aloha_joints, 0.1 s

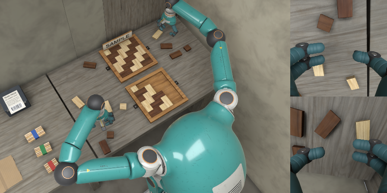R joints 122 67 -82 53 101 -97 5, 650 -369 96, -1 0 -100, 99 16 0, 43, tips 0 -31 130, 12 30 131, -12 30 131. L joints 118 96 -69 129 -70 93 133, 397 271 99, 0 1 -100, 31 95 1, 44, tips 0 31 130, 12 -30 131, -12 -30 131. Torso joints 344. Base. Camera -120 491 1423, 34 -33 -88, -62 -78 5
[2.058, 1.679, -1.206, 2.243, -1.220, 1.622, 2.317, 0.35, 0.000, 0.031, 0.130, 0.012, -0.030, 0.131, -0.012, -0.030, 0.131, 2.135, 1.164, -1.434, 0.928, 1.755, -1.686, 0.082, 0.34, 0.000, -0.031, 0.130, 0.012, 0.030, 0.131, -0.012, 0.030, 0.131, 0.344, 0.000, 0.000, 0.000]

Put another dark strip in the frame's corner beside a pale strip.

[2.057, 1.678, -1.207, 2.241, -1.220, 1.623, 2.316, 0.35, 0.000, 0.032, 0.130, 0.012, -0.030, 0.131, -0.012, -0.030, 0.131, 2.134, 1.163, -1.434, 0.926, 1.755, -1.685, 0.081, 0.35, 0.000, -0.031, 0.130, 0.012, 0.030, 0.131, -0.012, 0.030, 0.131, 0.344, 0.002, -0.028, 0.045]
